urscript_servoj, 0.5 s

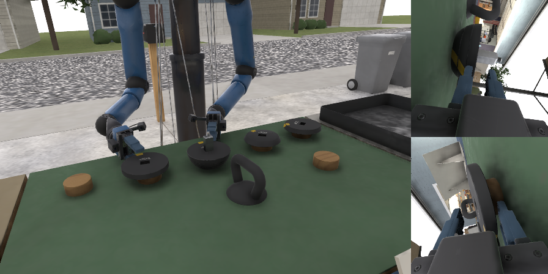R joints 9 -4 89 79 -49 4, 569 -129 47, 75 63 -21, -16 -13 -98, 56. L joints -33 -25 100 60 29 33, 448 93 55, 99 -13 0, 0 0 100, 24. Torso joints 678. Camera 1302 73 424, -92 0 -40, 2 100 -4
servoj([0.1627, -0.0698, 1.5532, 1.3706, -0.8539, 0.0651]) # right
rq_move(103) # right
servoj([-0.5701, -0.4427, 1.7379, 1.0548, 0.5144, 0.5803]) # left
rq_move(190) # left
set_torso([0.678])

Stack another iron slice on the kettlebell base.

servoj([0.1460, -0.0625, 1.5734, 1.3429, -0.8429, 0.1072]) # right
rq_move(220) # right
servoj([-0.5697, -0.4442, 1.7392, 1.0531, 0.5140, 0.5815]) # left
